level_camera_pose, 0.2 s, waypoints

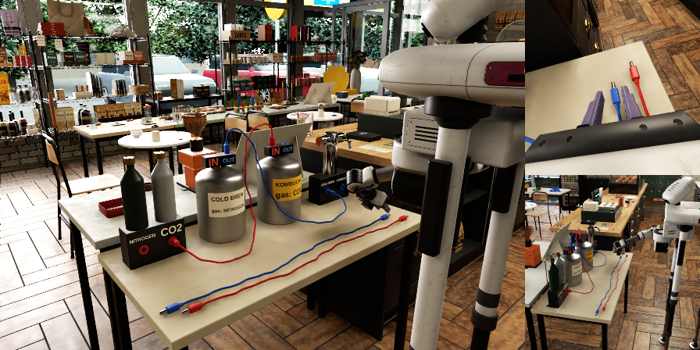R 452 563 1406, 60 65 47, 61 1 -79, 32. Base. Camera 614, 0 29 96, 100 1 0
R613641601560565547561501421032 B500500500

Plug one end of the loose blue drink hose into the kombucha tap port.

R614643601560565547562501421032
